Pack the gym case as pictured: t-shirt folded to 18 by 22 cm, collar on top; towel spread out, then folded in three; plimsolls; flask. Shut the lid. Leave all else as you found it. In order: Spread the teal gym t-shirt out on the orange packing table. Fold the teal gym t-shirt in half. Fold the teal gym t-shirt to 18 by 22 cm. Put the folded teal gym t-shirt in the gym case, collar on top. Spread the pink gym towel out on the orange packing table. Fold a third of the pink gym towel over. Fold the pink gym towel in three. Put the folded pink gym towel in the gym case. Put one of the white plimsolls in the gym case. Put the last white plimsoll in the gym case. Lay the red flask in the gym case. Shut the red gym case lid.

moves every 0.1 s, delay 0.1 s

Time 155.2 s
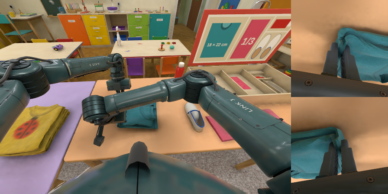C544 R471605316508591541400509498008e540549311 L470605342508591460600492502007e423539306 E497545

R502492500500500499500 L502492500
R502492501500500498500 L502491500500500499500
R502491501 L503490500500499499500
R503490500500500499500 L504490500500499499500
R505489500500499498500e504490502 L506489500500500498500
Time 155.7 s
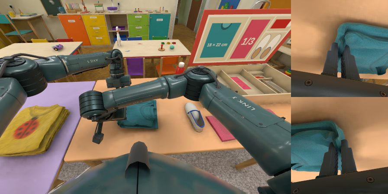C544 R472600316510591541401511498008e540547311 L472600342511591460599490503007e422537306 E497545

R507488500e502483502 L507488500500500498500
R508486501500499498500e506479503 L508487500500499498500
R509485501e505483502 L509485500
R510484500500499498500e507481502 L510484500500499499500e504496501
R511483500e507476501 L511483501500499498500e505491501
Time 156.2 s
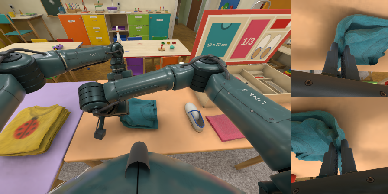C544 R476593316511591541401514496008e543539312 L476593342514591460599487503007e423534306 E497545

R511482500500500498500e509478501 L511482500500499498500e505489501
R512481500500499498500e509477500 L511481500500499498500e505490501
R512482500500498498500e509475499 L509483500500499498500e503494500
R511481501500498498500e511479499 L508481501500498498500
R510480500500497499500e511486499 L507480500500496499500
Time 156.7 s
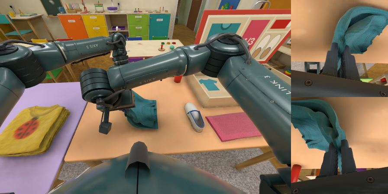C544 R483583316514590542402518494008e547527312 L481584343518590460598483505007e425530306 E497545

R511480500500495500500e514488499 L506480499500494500500
R511479501500494500500 L506479499500494500500
R511478501500494500500 L506479499500494500500
R511478501500494499500 L506478500500494500500
R511479501500494499500 L505479500500494500500
